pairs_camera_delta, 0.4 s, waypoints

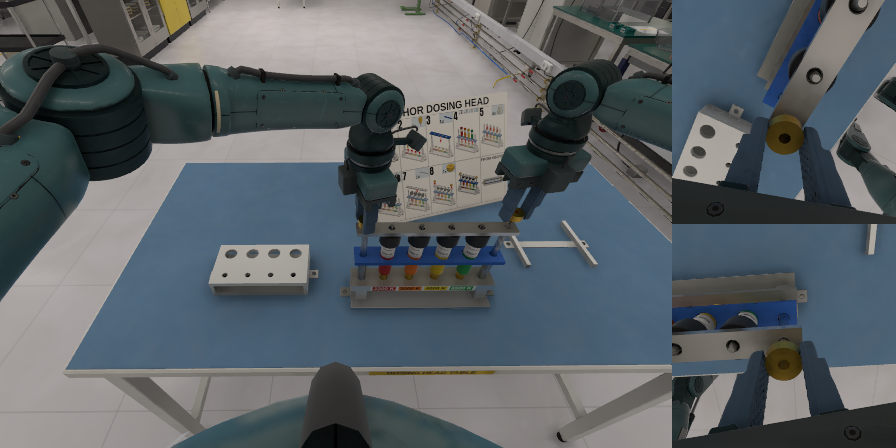R 310 -21 544, 0 71 70, 99 -12 12, 27. L 51 -7 554, 1 71 71, 27 68 -68, 27. Base. Head 0 45. Camera 612, 0 -71 -70

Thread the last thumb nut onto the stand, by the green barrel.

R: position x=+1 y=+10 z=+11 rotation rx=+0.0 ry=-9.7 rz=-8.9 grip=-27 | L: position x=+0 y=+2 z=+2 rotation rx=+0.0 ry=+0.0 rz=+0.1 grip=-27 | base forward=+0 left=+0 turn_left=+0.0
